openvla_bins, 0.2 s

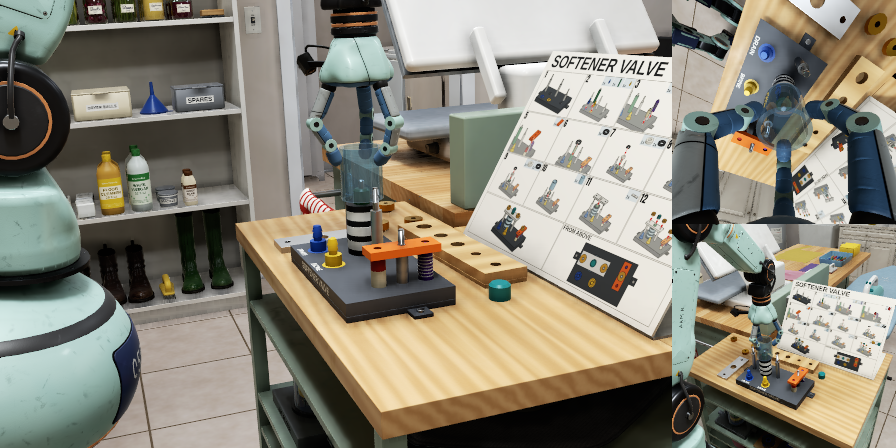R 32 -91 1017, 5 96 26, 95 -13 28, 50, tips 0 -33 146, 29 16 146, -28 16 145. Base. Camera 340, -5 -96 -26

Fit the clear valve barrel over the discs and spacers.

128 131 129 130 128 128 63 128 128 128 128 127 128 128 128 128 128 128 128
